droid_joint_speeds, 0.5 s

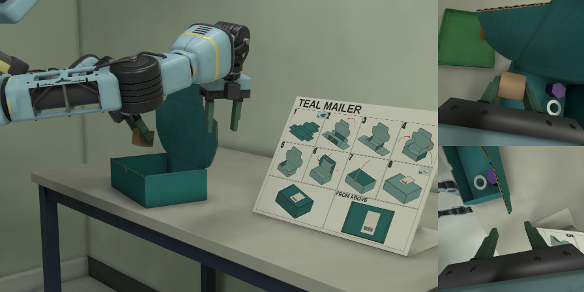R joints 126 27 -76 59 95 -102 -57, 645 -215 983, -3 17 -98, 100 1 -3, 56. L joints 111 31 -75 111 53 -97 79, 570 118 915, 52 5 -85, 10 -100 0, 44. Torso joints 344. Base. Camera -61 -1662 1235, 43 89 -18, 90 -44 -1

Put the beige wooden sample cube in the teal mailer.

[0.00, 0.00, 0.00, 0.00, 0.00, 0.00, 0.00, 0.49, -0.16, -0.35, -0.15, -0.44, -0.19, 0.29, -0.14, 0.69, -0.001, 0.000, 0.000, 0.000]
